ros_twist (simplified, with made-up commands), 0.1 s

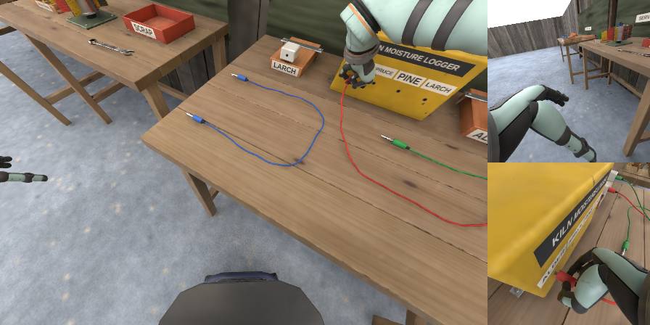R 700 -317 54, 58 5 -82, -47 -80 -38, 2, tips 13 29 90, 15 49 92, 6 37 53. L 425 432 51, 54 -21 -81, -39 -92 -2, 81, tips 13 10 103, 18 -89 104, 3 -89 105. Base. Camera 245 0 358, 52 -3 -85, -3 -100 1

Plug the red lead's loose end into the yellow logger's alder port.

right_twist: {linear: {x: 0.017, y: -0.014, z: 0.003}, angular: {x: 0.00, y: 0.00, z: 0.00}}
right_gripper: {position: 0.000}
right_thumb: {thumb_x: 0.000, thumb_y: 0.000, thumb_z: 0.000}
right_index: {index_x: 0.000, index_y: 0.000, index_z: 0.000}
right_middle: {middle_x: 0.000, middle_y: 0.000, middle_z: 0.000}
left_twist: {linear: {x: 0.004, y: -0.002, z: -0.001}, angular: {x: 0.00, y: 0.00, z: 0.00}}
left_gripper: {position: 0.081}
left_thumb: {thumb_x: 0.000, thumb_y: 0.000, thumb_z: 0.000}
left_index: {index_x: 0.000, index_y: 0.000, index_z: 0.000}
left_middle: {middle_x: 0.000, middle_y: 0.000, middle_z: 0.000}
cmd_vel: {linear: {x: 0.000, y: 0.000}, angular: {z: 0.00}}
